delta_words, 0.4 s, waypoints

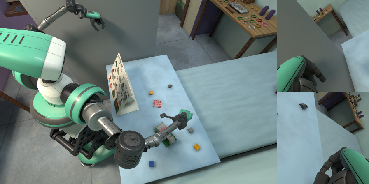R 276 842 298, 25 96 -12, 44 0 90, 15, tips 15 26 124, 16 67 125, 6 45 63, -10 43 56, -22 42 51. L -294 545 895, 9 99 7, -87 11 -48, 14, tips 15 -27 124, 15 -67 125, 7 -43 74, -10 -40 66, -21 -39 60. Base. Camera 1697, -2 85 53, 100 3 0

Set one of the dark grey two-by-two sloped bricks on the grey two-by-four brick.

R left 54 up 2 near 45 ccw 28 close 15t501516496i502484495m500499500r500500500l500500500 L right 0 close 1t500500500i500500500m500500500r500500499l500500500 B500500500
